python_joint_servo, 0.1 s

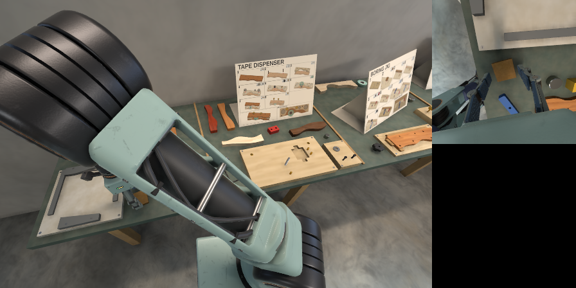R joints -68 38 -16 108 17 36 114, 295 388 47, 0 0 -100, 95 31 0, 72. Torso joints 431. Base. Camera -5 126 681, 62 -7 -78, -11 -99 0
arm.servo_j([-1.192, 0.658, -0.278, 1.893, 0.294, 0.632, 1.987])
arm.gripper.move(0.072)
torso.move(0.431)
base.move(0.000, 0.000, 0.000)

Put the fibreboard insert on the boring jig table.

arm.servo_j([-1.179, 0.685, -0.266, 1.895, 0.305, 0.601, 1.973])
